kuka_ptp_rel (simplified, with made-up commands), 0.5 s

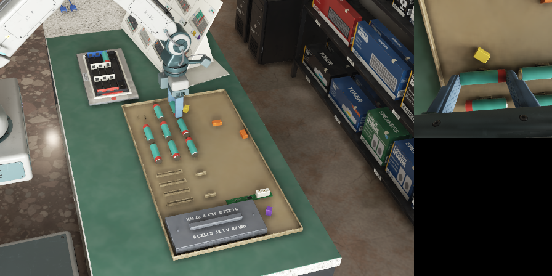R joints -2 42 2 99 -2 38 6, 592 39 29, 1 0 -100, 0 -100 0, 64. Torso joints 548. Base. Camera 219 -1300 1105, 25 71 -65, 95 -30 4

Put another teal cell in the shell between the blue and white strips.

PTP_REL {A1 -3.22, A2 -5.09, A3 0.01, A4 2.59, A5 0.26, A6 2.50, A7 3.10}
GRIP(54.1)
